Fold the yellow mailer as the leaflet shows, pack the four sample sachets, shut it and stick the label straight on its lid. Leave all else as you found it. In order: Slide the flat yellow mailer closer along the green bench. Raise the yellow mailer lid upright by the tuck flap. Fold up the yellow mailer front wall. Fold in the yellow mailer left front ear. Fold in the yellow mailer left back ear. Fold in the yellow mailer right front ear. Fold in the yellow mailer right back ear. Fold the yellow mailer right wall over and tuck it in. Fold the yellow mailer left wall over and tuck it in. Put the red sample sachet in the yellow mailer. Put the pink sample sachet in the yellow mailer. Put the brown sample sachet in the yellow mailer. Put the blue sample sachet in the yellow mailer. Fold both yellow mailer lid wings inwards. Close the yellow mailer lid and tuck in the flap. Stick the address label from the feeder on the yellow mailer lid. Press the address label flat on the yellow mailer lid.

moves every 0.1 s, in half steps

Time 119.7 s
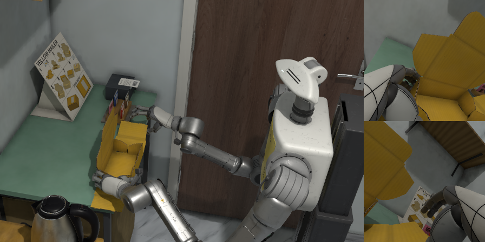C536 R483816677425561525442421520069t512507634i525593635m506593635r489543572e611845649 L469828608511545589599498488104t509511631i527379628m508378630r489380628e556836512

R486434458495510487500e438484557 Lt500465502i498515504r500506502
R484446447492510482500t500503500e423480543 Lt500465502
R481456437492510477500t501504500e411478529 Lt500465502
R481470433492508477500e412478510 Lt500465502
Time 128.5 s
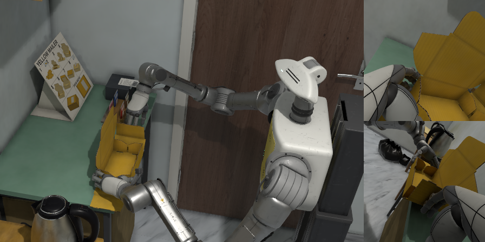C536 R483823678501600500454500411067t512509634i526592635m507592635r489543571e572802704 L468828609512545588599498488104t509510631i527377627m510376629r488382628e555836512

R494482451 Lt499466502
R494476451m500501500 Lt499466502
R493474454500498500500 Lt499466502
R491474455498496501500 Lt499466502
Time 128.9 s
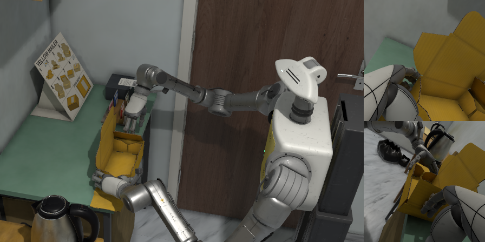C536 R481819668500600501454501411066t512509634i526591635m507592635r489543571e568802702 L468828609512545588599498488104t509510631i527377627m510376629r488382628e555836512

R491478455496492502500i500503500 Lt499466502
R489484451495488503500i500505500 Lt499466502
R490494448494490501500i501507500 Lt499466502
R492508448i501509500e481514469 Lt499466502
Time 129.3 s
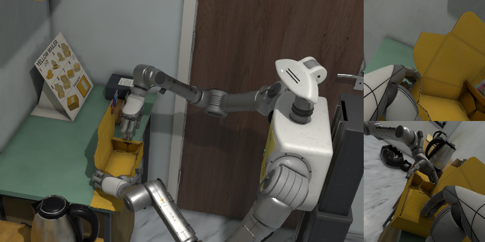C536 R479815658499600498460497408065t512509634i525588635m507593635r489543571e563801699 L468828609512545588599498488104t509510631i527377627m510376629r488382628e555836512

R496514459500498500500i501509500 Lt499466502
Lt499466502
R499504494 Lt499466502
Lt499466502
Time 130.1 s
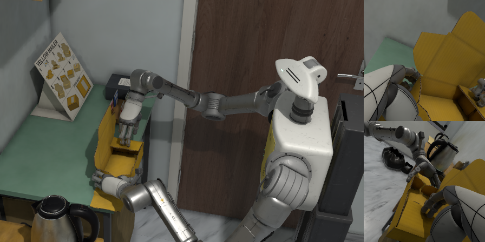C536 R477817652499600497464497407064t512511634i526593635m507590635r489543571e561803695 L468828609512545588599498488104t509510631i527377627m510376629r488382628e556836512

R485526494504478498500t502511500i500488500m500490500 Lt499466502m497515503
R496530500502482499500t502510500i499489500m500490501 Lt499466502
R500538504502484499500t501509500i499488500m500490501 Lt499466502
R500540504500486500500t501509501i500489500m500490501 Lt499466502r501502501
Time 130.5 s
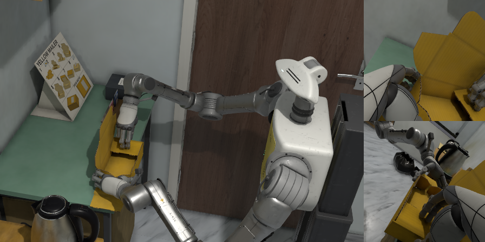C536 R475822652500600497477497403039t514524634i525579635m507579635r489543571e558801693 L468828609512545588599497488104t509510631i527377627m510376629r488382628e555836512

R501524502500488500500t500502500i500495500m500495500 Lt500465502
R503522501500490500500t500502500i500495500m500502500 Lt500465502
R502520504500490500500t500502500i500499500m500499500 Lt500465502
R502520504497490499500t501507498i500497499m500495499r500500499 Lt500465502
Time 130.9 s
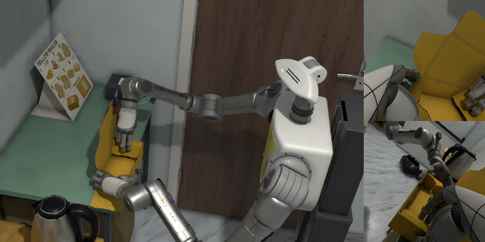C536 R475826652499600496485496401030t515528634i526573635m507576635r489543571e557802692 L468828609512545588599498488104t509511631i527377627m510376629r488382628e556836512

R502518504499490498500t500507498r500500498 Lt500465502
R502516504500492500500t500505499r500500497 Lt500465502
R501514502t500504499 Lt500465502
R501512502t500505499i499497500r500501497 Lt500465502
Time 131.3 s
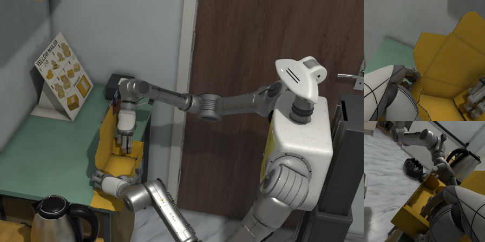C536 R475829652499600495491495401024t516532633i526572635m507571634r489544568e557802692 L468828609512545588599498488104t509511631i527377627m510376629r488382628e556836512

R501508502502500499500t500507499i499496500m500497500 Lt500466502
Rt500508498i499495499m500497499r500501498 Lt500466502
Rt500509498i500494499m500496499r500500498 Lt500466502
Rt500510498i500494499m500495499r500501497 Lt500465502
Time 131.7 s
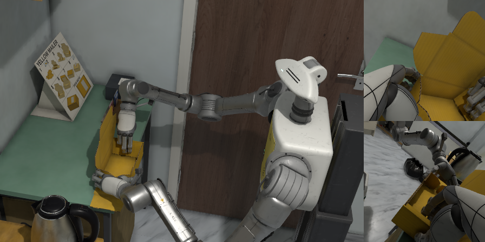C536 R475829652500600495491495401020t516533633i525570635m507570634r489545566e557802691 L468828609512545588599498488104t509511631i527377627m510376629r488382628e556836512

Rt500511497i499494499 Lt500465502
Rt500509498i499495499r500501497 Lt500465502
Rt499505499i500498499m500499500r500501497 Lt500465502
Rt499503500i500499500m500500501 Lt500465502
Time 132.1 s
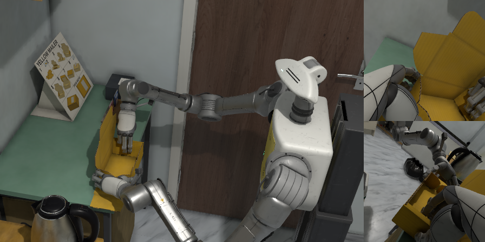C536 R475829652500600495491495401019t516534633i525569635m507568634r489546562e557802691 L468828609512545588599498488104t509511631i527377627m510376629r488382628e556836512

Rt499505499i500498499m499500500r500500501 Lt500466502
R501502502t500516495i499492498m499494498r500499502 Lt500465502
R502502504498500501500t500519494i499491498m499492497r500499502 Lt500466502
R503502505t500520493i499490497m500491496 Lt500465502
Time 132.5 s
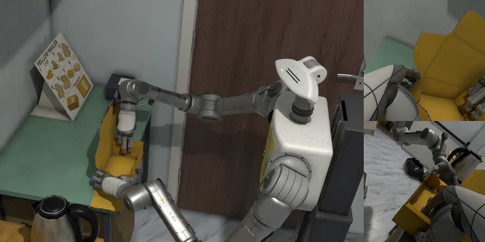C536 R475830653500600495491495401015t516536633i525568635m506567634r489545563e557802692 L468828609512545588599498488104t509511631i527377627m510376629r488382628e556836512

R502500504497500499500t500520493i499490497m500492497 Lt500465502
R502498504497500499500t500519493i498489497m500492497 Lt500465502r500503501
R502496504t500519493i498489497m500492497 Lt500465502
R503496505498500501500t500520493i498488496m500491496 Lt500465502
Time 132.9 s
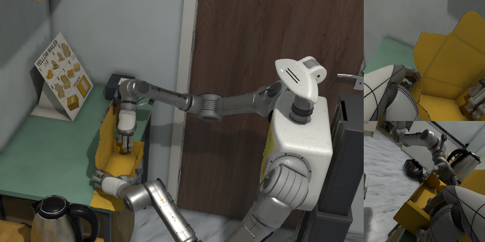C536 R475830653500600493491493401010t517539632i525566635m507565634r489545563e557802692 L468828609512545588599498488104t509511631i527377627m510376629r488382628e555836512

R501498506496500500500t499521492i498487495m499489495 Lt500465502
R501498506t499521492i498485495m499488495r500500499 Lt500465502
R501496506496500500500t499522491i497484494 Lt500465502
R501494506496500500500t499522491m499486494 Lt500465502
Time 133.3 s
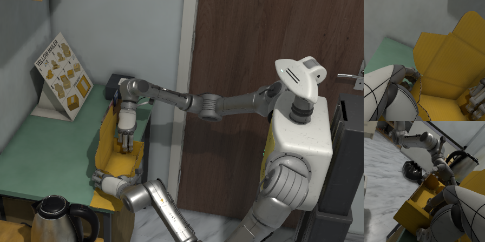C536 R475829654500600491491491401009t517541632i526567635m507566635r489545562e558802692 L468828609512545588599498488104t509511631i527377627m510376629r488382628e555836512

R501494506496500500500t499523490i497482493r500501499 Lt500465502
R502496508496500500500t499523490m499485493 Lt500465502r501502501
R502496508496502500500t499524489m499484492 Lt500465502
Rt499525488i497481492 Lt500465502
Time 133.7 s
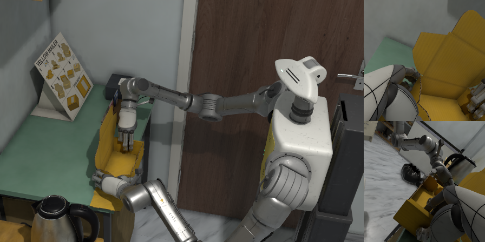C536 R475829654499599487491487401008t517542632i526567635m507565635r489546561e558802693 L468828609512545589599497488104t509511631i527377627m510376629r488382628e555836512

Rt499525488i496480492m499483492r500500499 Lt500465502r500503501
R503498505500500500500t499526488 Lt500465502
Rt499525488 Lt500465502
Rt498525488 Lt500465502
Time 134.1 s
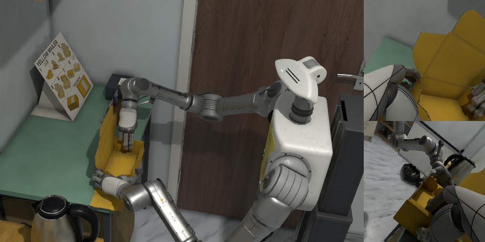C536 R476829654499599487492487401005t517542632i524565635m507564634r489547561e558802693 L469828609512545589599497487104t509510631i527377627m510376629r488383628e555836512

R500498504t499527487i498481492m498485492 Lt500465502
Rt498527488i498482493 Lt500465502
R502500504504502500500t498527488 Lt500465502
R502502504509502500500t498527488 Lt500465502
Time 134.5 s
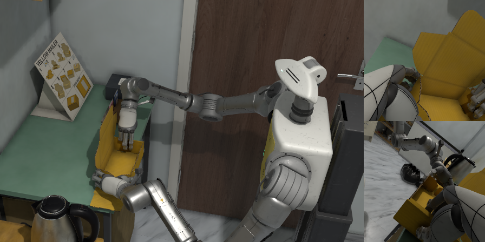C536 R476829654499599487492487401003t517543632i524563635m505562634r489547561e558802693 L469828609512545588599498487104t509510631i527377627m510376629r488383628e555836512

R501504502512502498500t497527487 Lt500465502
R501504502512500498500t497526487m501485492 Lt500465502
R500500504504500500500t497527487 Lt500465502
R500496504498500501500t496527487 Lt500465502
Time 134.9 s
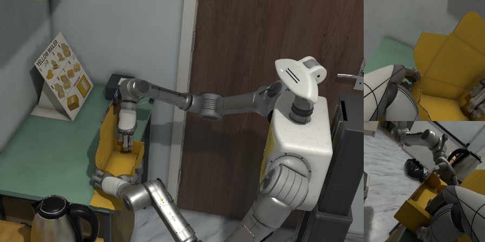C536 R476830655500600494492494401003t517543632i524563635m508562634r489546560e557802693 L469828609512545588599498487104t509510631i527377627m510376629r488383628e555836512

R501494506494502501500t496526487m498486493 Lt500465502
R503494505493502499500t496526487 Lt500465502
R503492505491500500500t496526487 Lt500465502
R501494506493500499500t495526487 Lt500465502r501502501
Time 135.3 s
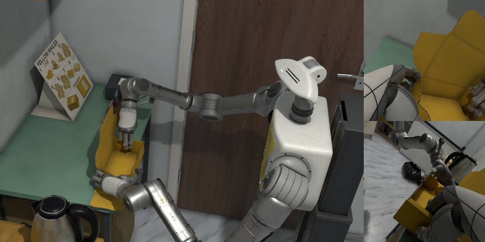C536 R476829655499599489491489401003t518543632i524563635m508562634r489546560e558802693 L469828609512545588599497487104t509511631i527377627m510376629r488383628e555836512

R500494504496500500500t495526487m498485492 Lt500465502
Rt495526487 Lt500465502
Rt495526487 Lt500465502
R502498504t494525487 Lt500465502
Rt494525488 Lt500465502
Rt494525488 Lt500465502
R502500504t493522489i499484493m499487493 Lt500469502i497515504m497514503r500501500
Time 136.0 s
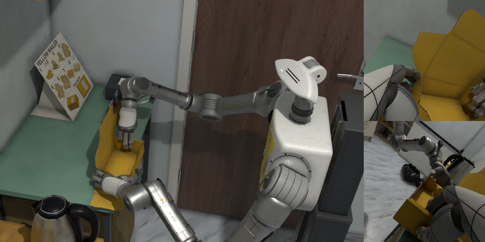C536 R476828655499599487492487401003t518543632i524563635m507562634r489547561e558802693 L469828609512545589599497487104t509510631i527377627m510376629r488383628e555836512

R501508502498502501500t491516493i500488495m499490495r500500499 Lt499477503i498510504m497512503
R500516500496502500500t492512495i500491496m499492496 Lt499483503i498508503m497510503r501500500
R502518499497500499500t493510496i499493497m500494497 Lt499487502i498506502m497509502r500499500
R501516497t494508497i499495498m500495498 Lt499489502i497505502
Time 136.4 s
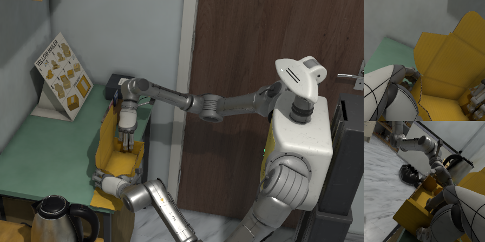C536 R475830655498599485491485402004t517542632i526563634m507562634r489547559e559803693 L469828609512545588599498488104t509511631i527376626m510375629r488382628e555836512

R501522497t494507498i499495499m500496499 Lt500490502i497504502m497508502
R502526499t495506498m500497499 Lt500492502m497507502
R502532499t500508498i498496499m499497499 Lt500493502i498504502
R502536499t500508498i499497499 Lt500494501
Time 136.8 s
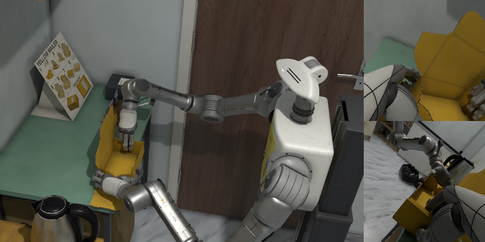C536 R475830654497599485492485401005t517540633i525562635m507561634r489547558e559803692 L469829609512545589599499488104t509512631i527374626m509375629r488381628e556836512

Rt500507498m499498499 Lt500494501i498504501
Rt500507498 Lt500495501
Rt500507498i499498499 Lt500495501
Rt500507498 Lt500495502i499504502m497507502r500499500
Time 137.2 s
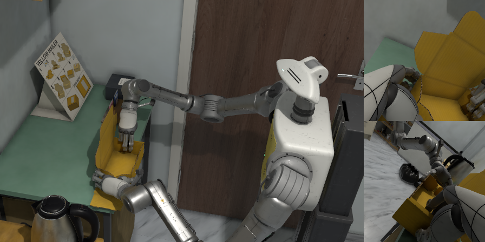C536 R475830654496599486492485401006t517539633i525562634m506561634r489547558e559804692 L469829609511545589599499488104t509512630i526375626m509375630r488381628e556836512

Rt500507498 Lt500495502
Rt500507498 Lt500495501r500501500
Rt500507498 Lt500494501m498506501
Rt500507498 Lt500495501
Rt500509497i500497499r500500503
